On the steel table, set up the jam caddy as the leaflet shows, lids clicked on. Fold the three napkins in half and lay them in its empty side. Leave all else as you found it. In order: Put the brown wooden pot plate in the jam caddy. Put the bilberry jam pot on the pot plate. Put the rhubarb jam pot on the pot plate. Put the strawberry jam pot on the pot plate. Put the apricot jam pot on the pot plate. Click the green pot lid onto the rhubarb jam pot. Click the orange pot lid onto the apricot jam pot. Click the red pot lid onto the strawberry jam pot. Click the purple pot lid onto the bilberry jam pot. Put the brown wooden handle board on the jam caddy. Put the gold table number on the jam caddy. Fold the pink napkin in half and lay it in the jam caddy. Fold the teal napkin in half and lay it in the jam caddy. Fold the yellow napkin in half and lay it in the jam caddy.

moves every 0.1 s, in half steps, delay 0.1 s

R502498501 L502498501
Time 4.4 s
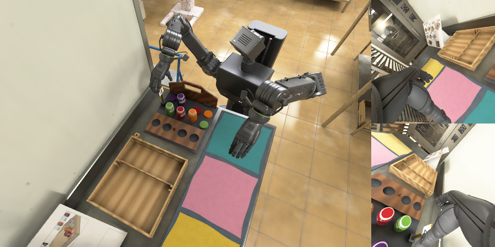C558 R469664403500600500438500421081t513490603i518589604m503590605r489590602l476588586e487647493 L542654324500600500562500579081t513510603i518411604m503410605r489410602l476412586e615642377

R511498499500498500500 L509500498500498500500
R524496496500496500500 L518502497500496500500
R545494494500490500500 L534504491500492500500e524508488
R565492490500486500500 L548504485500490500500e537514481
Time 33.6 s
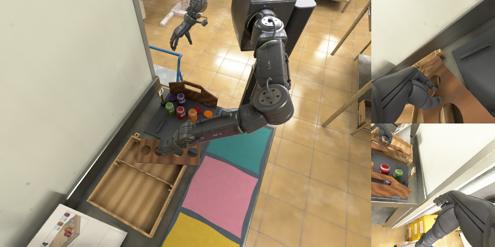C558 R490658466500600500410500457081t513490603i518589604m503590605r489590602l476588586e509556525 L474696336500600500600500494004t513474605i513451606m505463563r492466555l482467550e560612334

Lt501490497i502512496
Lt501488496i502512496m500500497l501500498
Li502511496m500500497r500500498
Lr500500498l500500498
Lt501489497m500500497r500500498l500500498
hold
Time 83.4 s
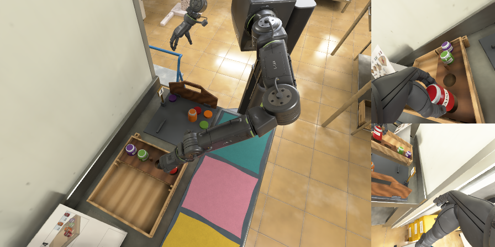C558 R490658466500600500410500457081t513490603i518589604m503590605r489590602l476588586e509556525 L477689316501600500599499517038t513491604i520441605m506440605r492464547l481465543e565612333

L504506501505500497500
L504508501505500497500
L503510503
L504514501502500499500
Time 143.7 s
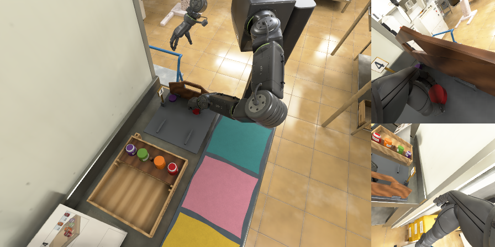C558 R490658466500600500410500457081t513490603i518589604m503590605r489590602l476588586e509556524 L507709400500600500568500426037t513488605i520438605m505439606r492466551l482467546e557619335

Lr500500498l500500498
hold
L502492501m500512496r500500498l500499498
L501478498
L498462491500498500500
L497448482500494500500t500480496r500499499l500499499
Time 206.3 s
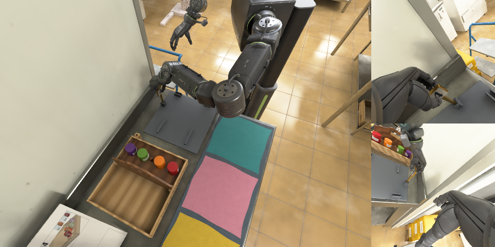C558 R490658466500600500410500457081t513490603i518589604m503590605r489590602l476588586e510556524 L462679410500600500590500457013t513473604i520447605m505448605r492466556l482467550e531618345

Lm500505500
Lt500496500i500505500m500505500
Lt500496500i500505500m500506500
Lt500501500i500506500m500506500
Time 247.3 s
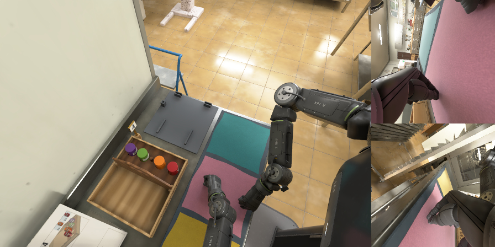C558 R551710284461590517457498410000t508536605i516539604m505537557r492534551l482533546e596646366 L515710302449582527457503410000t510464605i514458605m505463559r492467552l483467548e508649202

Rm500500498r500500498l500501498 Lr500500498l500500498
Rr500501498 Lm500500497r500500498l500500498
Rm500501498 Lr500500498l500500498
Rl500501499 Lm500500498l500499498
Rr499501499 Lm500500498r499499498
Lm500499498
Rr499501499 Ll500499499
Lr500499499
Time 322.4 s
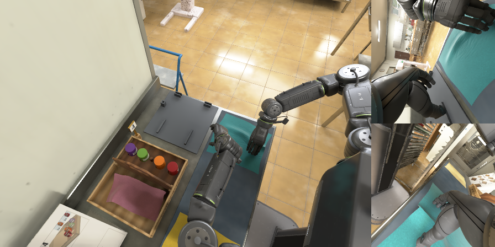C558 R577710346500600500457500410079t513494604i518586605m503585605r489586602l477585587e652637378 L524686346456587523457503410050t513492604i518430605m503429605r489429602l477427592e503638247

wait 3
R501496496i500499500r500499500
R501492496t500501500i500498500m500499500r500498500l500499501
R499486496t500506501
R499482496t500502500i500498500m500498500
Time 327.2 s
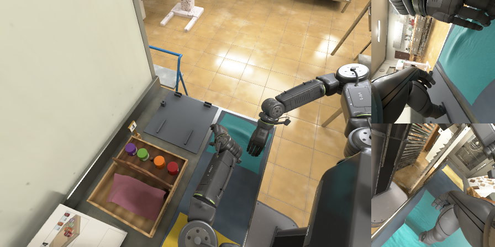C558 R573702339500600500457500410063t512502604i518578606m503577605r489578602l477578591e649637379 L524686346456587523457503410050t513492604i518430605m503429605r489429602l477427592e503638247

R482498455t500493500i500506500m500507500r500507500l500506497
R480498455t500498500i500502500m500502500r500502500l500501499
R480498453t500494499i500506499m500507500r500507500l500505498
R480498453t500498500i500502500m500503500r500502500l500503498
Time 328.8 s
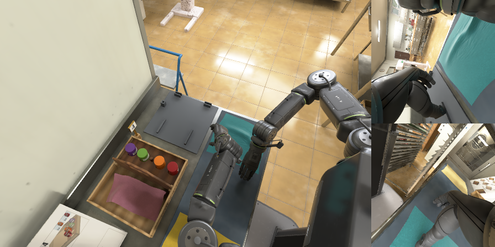C558 R564710318500600500457500410081t512489603i518588605m503589605r489590602l477585587e630646381 L524686346456587523457503410050t513492604i518430605m503429605r489429602l477427592e503638247

Rt500502501i500499500m500499500r500498500l500502499
hold
Ri500499500m500497500r500497500l499500500
Rt500503501i499500500m500499500l500499500
Rt500508502i500499500m500498500r500497500l500498501
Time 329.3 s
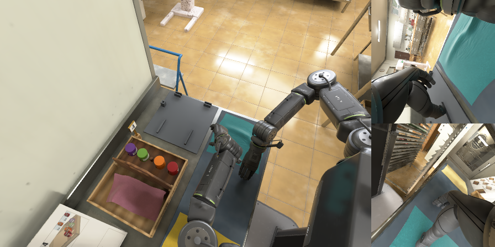C558 R564710318500600500457500410081t512492604i517583606m503587605r489587602l476585587e630646381 L524686346456587523457503410050t513492604i518430605m503429605r489429602l477427592e503638247

Rt500501500i500502499m501500500
Rt500505501i500501500m500498500
Rt500498500i500504499m500498500l500502499
Rt500502500m500499500r500498500l500498501
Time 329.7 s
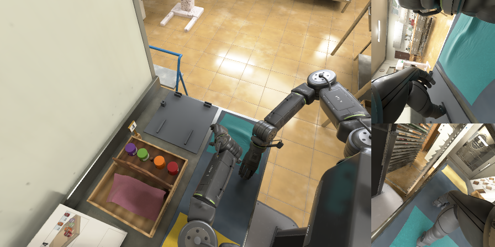C558 R564710318500600500457500410075t512496605i517583606m503586605r489585602l477585587e630646381 L524686346456587523457503410050t513492604i518430605m503429605r489429602l477427592e503638247

Rt500506501i501500500m500498500
Rt500501500i500498500m500497500l500499501
Rl500499500
Rt500498500i500502499m500499500r500497500l500497501
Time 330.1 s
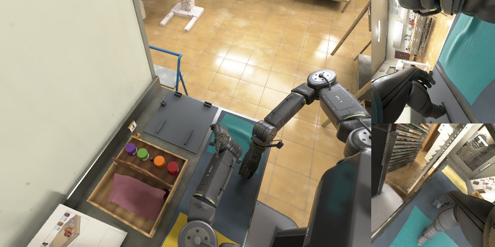C558 R564710318500600500457500410072t512498605i517582606m503583605r489583602l476584588e630646381 L524686346456587523457503410050t513492604i518430605m503429605r489429602l477427592e503638247

Rt500505501i500500501m500498500r500496500
Rt500498500i500501500m500499500r500499500l500501500
Rt500501500i500497500m500498500r500497500l499500500
Rt500497499i500500499r500501500l500503499
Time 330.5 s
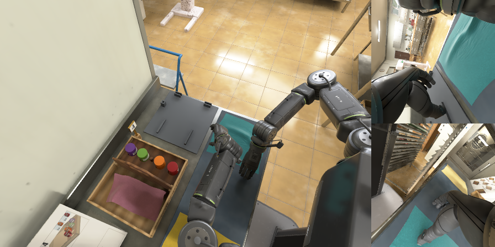C558 R564710318500600500457500410072t512498605i517583606m503581605r489580602l477579590e630646381 L524686346456587523457503410050t513492604i518430605m503429605r489429602l477427592e503638247

Ri500501500r500499500l500501500
Rt500504500i500499500m500498500r500497500l500499500
Rt500500499i500499500m500499500r500501500l500501499
Rt500503501i500497500m500499500r500497500l500498501
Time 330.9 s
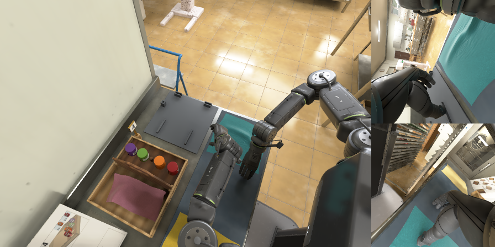C558 R564710318500600500457500410068t512499605i517581606m503580605r489578602l477578590e630646381 L524686346456587523457503410050t513492604i518430605m503429605r489429602l477427592e503638247

Rt500499499i500500499m500501500r500503500l500503499
Rt500502500i500499500m500499500r500501500l500501500
Rt500507500i500498500m500497500r500497500l500498501
Rt500500499m500499500r500500501l499500500
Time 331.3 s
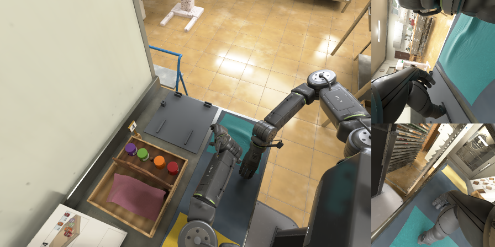C558 R564710318500600500457500410066t512501605i517580605m503579605r489579602l477580590e630646381 L524686346456587523457503410050t513492604i518430605m503429605r489429602l477427592e503638247

Rt500502500i500497500m500499500r500495500l500496502
Rt500499500m500499500r500501500l500501500
Rt500503500m500498500l500501500
Rt500508500i500497500m500497500r500499500l501500500
Rt500499500i501500500m500499500r500498500l500499500
Rt500503500i500496500m500498500r500497500l500497501
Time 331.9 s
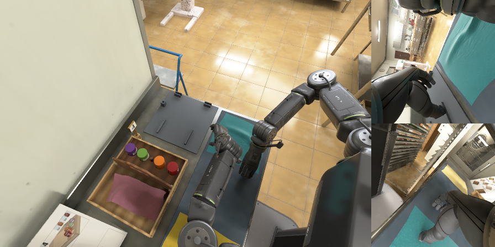C558 R564710318500600500457500410057t512506605i517576605m503576605r489577602l477578591e630646381 L524686346456587523457503410050t513492604i518430605m503429605r489429602l477427592e503638247

Rt500499500i500498500m500498500r500498500l500498501
Rt500503500i500499500m500499500
Rt500507500i500497500m500498500
Rt500500499i500498500m500498500r500498500l500499500
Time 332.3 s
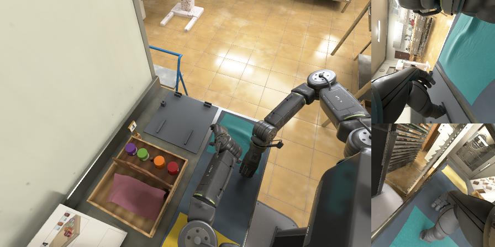C558 R564710318500600500457500410054t512508605i518574605m503574605r490574602l477575592e630646381 L524686346456587523457503410050t513492604i518430605m503429605r489429602l477427592e503638247

Rt500500499m500499500
Rt500497500m500498500r500498500
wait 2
R501498498498500501500
hold
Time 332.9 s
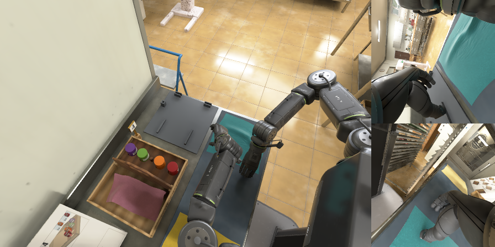C558 R564710318500600500457500410053t512507605i518572605m503572605r490572602l477574592e630646381 L524686346456587523457503410050t513492604i518430605m503429605r489429602l477427592e503638247

R501500498495500503500
hold
R501500496
R500500494498500501500
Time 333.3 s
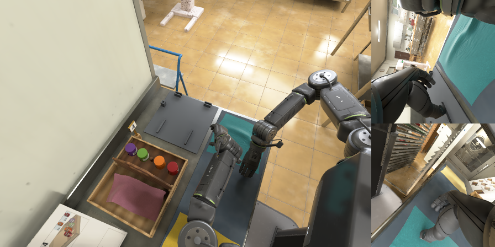C558 R564709318499600498457497410053t512506605i518572605m503572605r490572602l477574592e631646381 L524686346456587523457503410050t513492604i518430605m503429605r489429602l477427592e503638247

R498500491
R498500491t501501500
R496500491t501503500
R497500489e485498500
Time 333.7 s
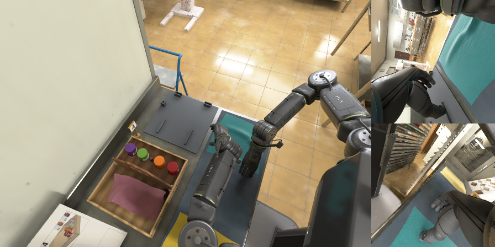C558 R564709317499600497457497410055t512504605i518572605m503572605r490572602l477574592e630646381 L524686346456587523457503410050t513492604i518430605m503429605r489429602l477427592e503638247

Rt501505500
R498500491
R498500491t501506500
R497500489
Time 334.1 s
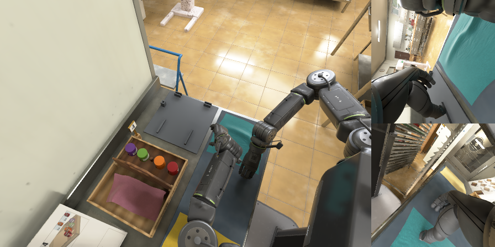C558 R563709316499600497457497410054t513505604i518572605m503572605r490572602l477574592e629645381 L524686346456587523457503410050t513492604i518430605m503429605r489429602l477427592e503638247

hold
Rt500505500
hold
Rt500505499
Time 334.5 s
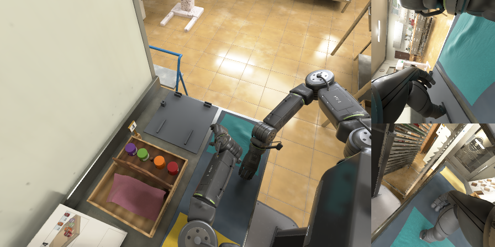C558 R563710316499600497457497410051t513509604i518572605m503572605r490572602l477574592e628646381 L524686346456587523457503410050t513492604i518430605m503429605r489429602l477427592e503638247

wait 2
R499498496t500502500
R498498493
R497498489t500500501
R497500489t500497501
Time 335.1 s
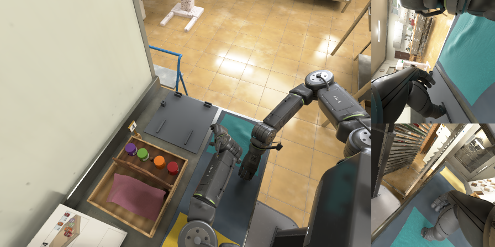C558 R562709315499600497457496410049t513511604i518572605m503572605r490572602l477574592e628646381 L524686346456587523457503410050t513492604i518430605m503429605r489429602l477427592e503638247

R497500489
R497500489t500497500
R497500489
R497500489
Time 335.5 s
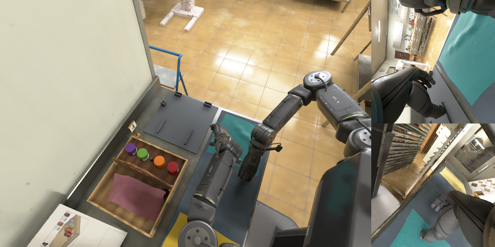C558 R562709314499600497457497410053t513506604i518572605m503572605r490572602l477574592e626646381 L524686346456587523457503410050t513492604i518430605m503429605r489429602l477427592e503638247

R497500489
R497500489t500502500
R497500489
R497500489t500503500
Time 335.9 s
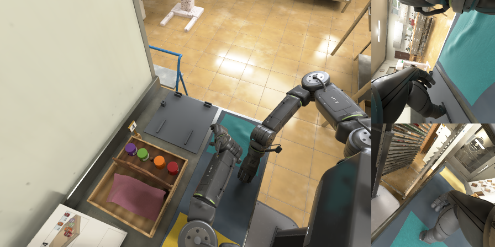C558 R561710312499600497457497410055t513505604i518572605m503572605r490572602l477574592e625647380 L524686346456587523457503410050t513492604i518430605m503429605r489429602l477427592e503638247

Rt500504500
hold
hold
Rt500505501
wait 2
R501492498t500504500i500499500m500499500r500496500l500496500
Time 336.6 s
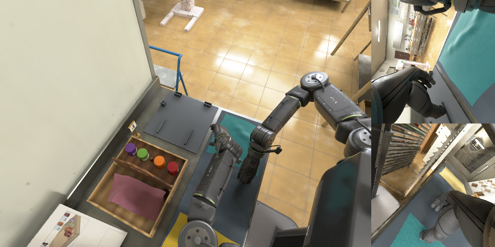C558 R561709311499600497457497410054t512505605i518572605m503572605r490572602l477574592e624647380 L524686346456587523457503410050t513492604i518430605m503429605r489429602l477427592e503638247

R502484499t501509500i500496500m500498500r500494500l500495500
R505472506t500501500i500498500m500499500r500499500l499500500
R509468513t500502500i500497500m500497500r500497500l500497500
R514474525t500498500i500499500m500499500r500502500l500502500
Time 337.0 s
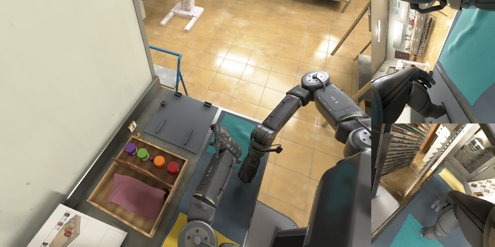C558 R561707312499600497457496410047t513511605i518570605m503570605r490568602l477571592e626646381 L524686346456587523457503410050t513492604i518430605m503429605r489429602l477427592e503638247

R519484535502500499500i500500499r500501500l501500500
R521492543t500500499i500499500m500499500r500501500l500501500
R524496546t500499500m500499500r500499500l500499500
R524496546t500505499i500496500m500498499
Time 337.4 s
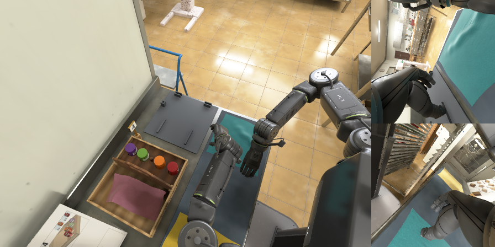C558 R564704319499600497457497410046t513510605i518569605m504569605r490569602l477571592e633643381 L524686346456587523457503410050t513492604i518430605m503429605r489429602l477427592e503638247

R524496546502500499500t500502500i500498500m500498500r500498500
R524496546t500506500i500498500l500499500
R524498546t500501500m500499500r500498500
R524498546502500499500t500503500i500498500l500498500
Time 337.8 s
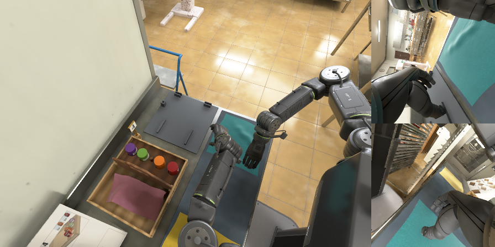C558 R568703326499600498457498410041t513513604i518566605m504567605r490567602l477570592e639640380 L524686346456587523457503410050t513492604i518430605m503429605r489429602l477427592e503638247

R523498548t500499500i500499500m500498500r500498500
R523498548502500499500t500504500i500498500m500499500l500498500
R522500546t500499500i500499500m500499500
R523508544502500499500i501500500
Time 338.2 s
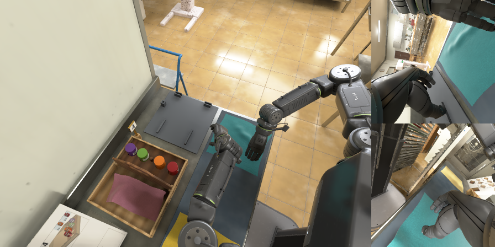C558 R572703336500600499457499410036t513516604i518564605m504565605r490565602l477567592e648638379 L524686346456587523457503410050t513492604i518430605m503429605r489429602l477427592e503638247

R522516540i500501500
R514524529
R510528515
R505526506
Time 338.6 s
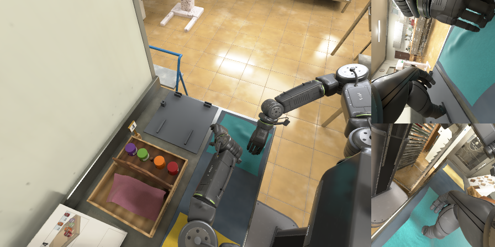C558 R575706342500600499457500410038t513514604i518565605m504565605r490565602l477567592e651637378 L524686346456587523457503410050t513492604i518430605m503429605r489429602l477427592e503638247

R502520501
R501510498
hold
hold
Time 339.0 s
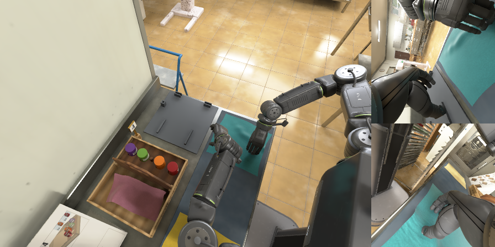C558 R576710343500600500457500410038t513514604i518565605m504565605r490565602l477567592e650638378 L524686346456587523457503410050t513492604i518430605m503429605r489429602l477427592e503638247

hold
R499500496t500502500i500499500r500496500l500496500
Rt500507499i500497500m500499500r500495500l500495500
R500500494t500511498i500495499m500497499
Rt501512498i500494499m500497500r500497500l500497500
R499500496i500494499m500496500r500497500l500497500
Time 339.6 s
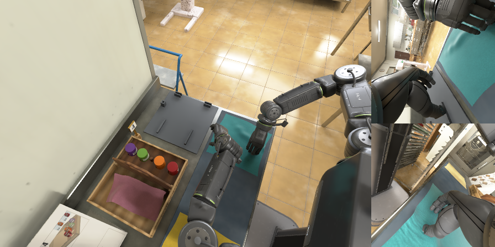C558 R575710343500600500457500410029t513521603i518562605m504563604r490561602l477562592e650638378 L524686346456587523457503410050t513492604i518430605m503429605r489429602l477427592e503638247

R499498496t500505499i500496500r500497500l500497500
R499498496t500503500i500496500m500496500r500496500l500497500
Rl500497500
R500498494t499492502i500503501m500499500r500503500l500502500
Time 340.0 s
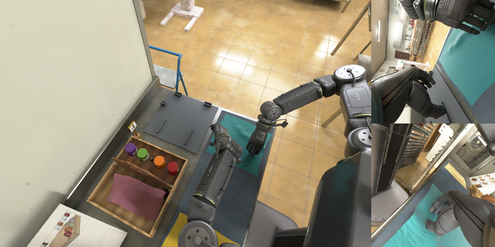C558 R575710342500600500457500410017t513528602i518556604m504560605r490557602l477559592e650638378 L524686346456587523457503410050t513492604i518430605m503429605r489429602l477427592e503638247

R500498494i500504501r500504500
hold
Rt500498501i500500501m500499501r500499500l500500499
R499500496t500505499i500498499r500494500l500495500
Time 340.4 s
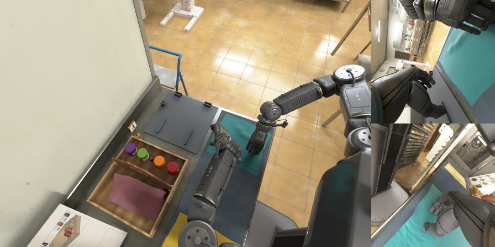C558 R575710342500600500457500410025t512520604i517558605m504559605r490560602l477561592e649638378 L524686346456587523457503410050t513492604i518430605m503429605r489429602l477427592e503638247

R498500493t501510498i500496499m500498500
Rt501511498i500495499m500498499r500495500l500495500
Rt500496501i500502501m499500500r500503500l500503500
hold
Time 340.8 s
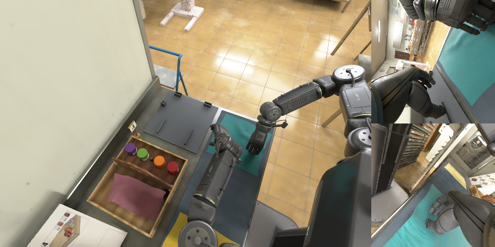C558 R575710341500600500457500410013t513530603i517554604m504557605r490554602l476555592e649638378 L524686346456587523457503410050t513492604i518430605m503429605r489429602l477427592e503638247

hold
R501496498t500494500i500505500m500502500r500503500l500503500
R501492498t500495500i500506500
R501486496t500494500i500507500m501504500r500504500l500503500
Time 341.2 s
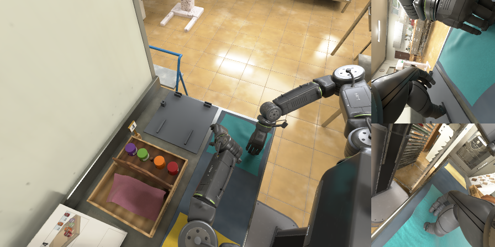C558 R575709341500600500457500410026t513520604i517559605m503559605r490559602l476561592e649638378 L524686346456587523457503410050t513492604i518430605m503429605r489429602l477427592e503638247

R501482496t500497500i500503500r500503500
R501480496t500496500i500503500m500505500r500505500l501505500
R499480496m500503500r500503500
R499486496t500495500i500504500m500505500r500505500l500506500
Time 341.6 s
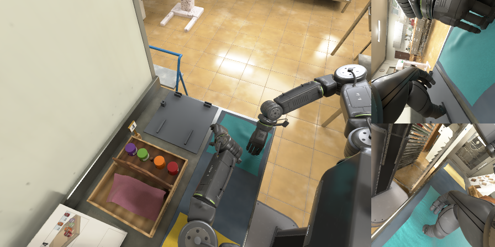C558 R575707341500600500457500410034t513516604i517563605m503563605r490563602l477565592e650638378 L524686346456587523457503410050t513492604i518430605m503429605r489429602l477427592e503638247

R499492496499500502500t500498500i500502500m500502500r500502500l500502500
R501496496498500501500t500494500i500506500m500506500r500506500l500505500
R501496496t500498500i500502500m500502500r500502500l500502500
Rt500493500i500506500m500506500r500506500l500504500
